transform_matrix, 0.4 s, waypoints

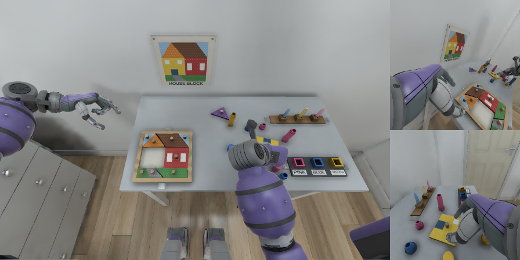R 348 -261 61, 54 -15 -83, -26 -97 0, 26, tips 15 18 124, 15 76 125, 6 44 74, -10 41 66. L 425 297 136, -38 -66 -64, -87 50 0, 38, tips 15 -10 124, 15 -83 125, 6 -44 74, -10 -40 66. Base. Head 0 59. Camera 103 0 591, 52 0 -86, 0 -100 0
right matrix: 0.799 -0.257 0.543 0.348 -0.213 -0.966 -0.145 -0.261 0.562 0.001 -0.827 0.061; gripper: 0.026; thumb: 0.015 0.018 0.124; index: 0.015 0.076 0.125; middle: 0.006 0.044 0.074; ring: -0.010 0.041 0.066
left matrix: -0.321 -0.865 -0.385 0.425 -0.557 0.501 -0.662 0.297 0.766 0.002 -0.643 0.136; gripper: 0.038; thumb: 0.015 -0.010 0.124; index: 0.015 -0.083 0.125; middle: 0.006 -0.044 0.074; ring: -0.010 -0.040 0.066
base: 0.000 0.000 0.000
head: 0.001 1.029

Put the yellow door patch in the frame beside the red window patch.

right matrix: 0.725 -0.497 0.477 0.350 -0.417 -0.868 -0.271 -0.273 0.549 -0.003 -0.836 0.057; gripper: 0.027; index: 0.015 0.075 0.125; ring: -0.010 0.041 0.065
left matrix: -0.323 -0.865 -0.384 0.425 -0.555 0.502 -0.663 0.297 0.767 -0.001 -0.642 0.136; gripper: 0.039
